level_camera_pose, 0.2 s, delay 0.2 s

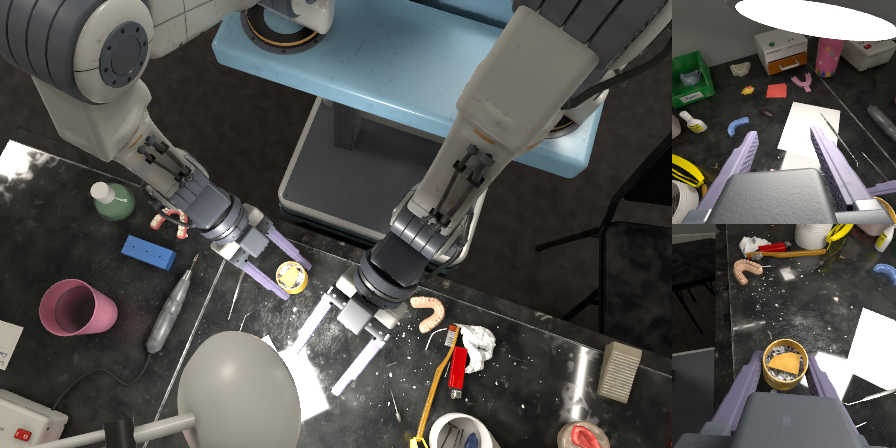R -71 822 139, 57 71 -41, -59 1 -81, 46. L -24 692 4, -50 61 -61, -78 0 63, 60. Camera 877, 0 96 26, 100 0 0
R482705285557571459441501419046 L494673251450561439422500563060

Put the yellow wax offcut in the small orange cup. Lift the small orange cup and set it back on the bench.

R482713287553572455436500424040 L503671241450561439422500563080
